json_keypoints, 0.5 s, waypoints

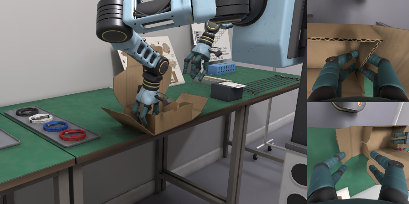R 477 -201 161, 7 41 -91, -7 91 40, 55, tips 19 -36 131, 19 36 131, -19 36 131, -19 -36 131. L 456 106 32, 23 0 -97, -8 100 -2, 0, tips 18 8 128, 19 -5 128, -19 -9 128, -19 5 127. Base. Camera -353 907 426, 66 -70 -27, -72 -69 3
{"right": {"points": [467.6, -250.0, 270.4, 479.0, -235.3, 146.0, 474.1, -166.6, 176.4], "thumb": [18.5, -35.8, 131.0], "index": [18.6, 35.8, 131.1], "middle": [-18.6, 36.1, 130.9], "ring": [-18.6, -36.1, 131.2]}, "left": {"points": [427.6, 105.6, 148.3, 454.7, 115.8, 31.4, 456.3, 95.9, 31.8], "thumb": [17.9, 7.9, 127.9], "index": [18.6, -5.3, 127.6], "middle": [-18.6, -8.5, 128.4], "ring": [-18.6, 4.6, 126.7]}, "base": [0.0, 0.0, 0.000]}

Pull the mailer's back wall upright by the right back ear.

{"right": {"points": [486.8, -348.6, 198.7, 484.1, -308.4, 79.6, 480.1, -247.7, 124.0], "thumb": [18.5, -35.5, 130.9], "index": [18.6, 35.1, 131.2], "middle": [-18.6, 36.7, 131.2], "ring": [-18.6, -35.8, 131.4]}, "left": {"points": [428.1, 106.8, 144.5, 454.5, 117.5, 27.5, 456.2, 97.5, 27.7], "thumb": [18.8, -8.7, 119.1], "index": [18.6, 20.3, 110.7], "middle": [-18.6, 19.5, 110.3], "ring": [-18.6, -19.3, 111.3]}, "base": [0.0, 0.1, 0.000]}
